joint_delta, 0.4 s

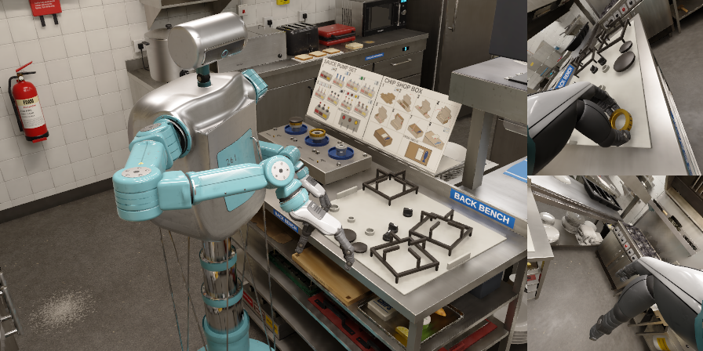R joints 106 63 -104 114 -115 65 -121, 491 -283 319, 0 0 -100, 100 0 0, 96, tips 15 -12 123, 21 106 124, 4 106 125. L joints -42 12 12 129 19 -50 -3, 227 310 23, 0 0 -100, -100 1 0, 40, tips 15 -19 124, 21 -74 125, 4 -74 125. Torso joints 492. Base. Camera 817 -1127 1006, -43 77 -47, 89 46 -5

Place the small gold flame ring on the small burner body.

R500499500500500500500500 L517520569550529417551485t502478495i499515497m500507498
